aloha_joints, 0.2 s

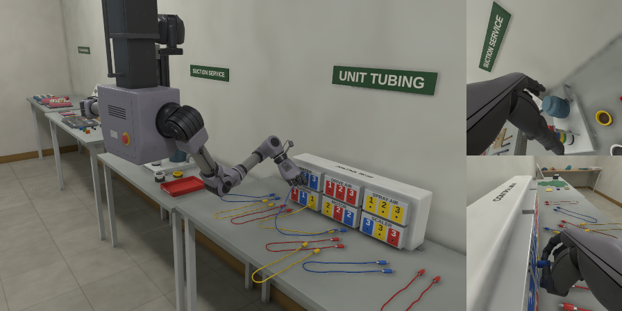R joints 30 -8 79 -48 -96 122, 591 -343 122, 54 -15 -83, -44 -89 -12, 0, tips 12 38 107, 22 57 110, 5 45 63, -12 43 57, -28 40 51. L joints -2 81 132 36 -77 47, 467 482 298, 9 34 -94, -98 -12 -14, 96, tips 15 12 123, 26 -105 124, 5 -106 125, -16 -106 122, -40 -102 103. Torso joints 460. Base. Camera -690 -1160 730, 68 66 -31, 70 -71 1
[-0.034, 1.411, 2.296, 0.635, -1.348, 0.812, 1.00, 0.015, 0.012, 0.123, 0.026, -0.105, 0.124, 0.005, -0.106, 0.125, -0.016, -0.106, 0.122, -0.040, -0.102, 0.103, 0.516, -0.131, 1.377, -0.843, -1.667, 2.132, 0.00, 0.012, 0.038, 0.107, 0.022, 0.057, 0.110, 0.005, 0.045, 0.063, -0.012, 0.043, 0.057, -0.028, 0.040, 0.051, 0.460, 0.000, 0.000, 0.000]

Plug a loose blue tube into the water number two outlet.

[-0.034, 1.411, 2.296, 0.635, -1.348, 0.812, 1.00, 0.015, 0.012, 0.123, 0.026, -0.105, 0.124, 0.005, -0.106, 0.125, -0.016, -0.106, 0.122, -0.040, -0.102, 0.103, 0.561, -0.141, 1.306, -0.854, -1.629, 2.239, 0.00, 0.021, 0.066, 0.087, 0.020, 0.028, 0.084, 0.005, 0.045, 0.063, -0.012, 0.043, 0.056, -0.028, 0.040, 0.051, 0.460, 0.000, 0.000, 0.000]
